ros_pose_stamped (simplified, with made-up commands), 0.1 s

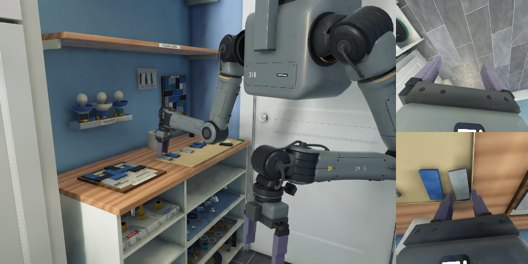R 178 -705 45, 9 -12 -99, 79 61 0, 45. L 267 218 55, 9 5 -99, 2 100 5, 94. Base. Camera 677 685 465, -45 -87 -21, -89 46 0
right_pose: {position: {x: 0.1776, y: -0.7052, z: 0.0448}, orientation: {x: 0.439, y: 0.895, z: -0.035, w: 0.069}}
right_gripper: {position: 0.0449}
left_pose: {position: {x: 0.2674, y: 0.2183, z: 0.0554}, orientation: {x: 0.011, y: 0.999, z: 0.024, w: 0.044}}
left_gripper: {position: 0.0940}
base: {forward: 0.0000, left: 0.0000, turn_left: 0.000}

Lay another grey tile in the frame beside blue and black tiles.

right_pose: {position: {x: 0.1785, y: -0.7057, z: 0.0373}, orientation: {x: 0.439, y: 0.895, z: -0.035, w: 0.069}}
left_pose: {position: {x: 0.2675, y: 0.2184, z: 0.0554}, orientation: {x: 0.011, y: 0.999, z: 0.024, w: 0.044}}
base: {forward: 0.0002, left: 0.0001, turn_left: 0.000}
